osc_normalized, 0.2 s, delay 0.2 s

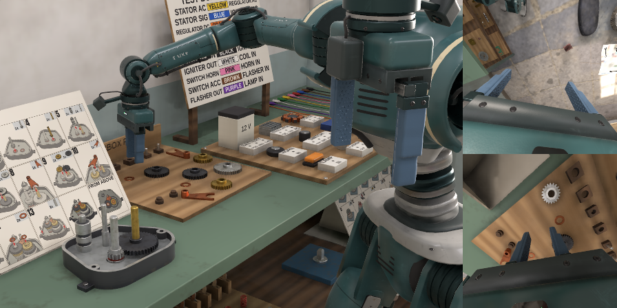R 414 -537 91, 5 2 -100, 21 -98 -1, 39. L 363 447 418, 0 0 -100, 0 100 0, 110. Base. Camera 696 994 635, -31 -89 -33, -95 33 0

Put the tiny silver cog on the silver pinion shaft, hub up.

[0.156, -0.052, -0.096, -0.005, -0.001, -0.106, 0.29, 0.000, 0.000, 0.000, 0.000, 0.000, 0.000, -1.00, 0.000, 0.000, 0.000]
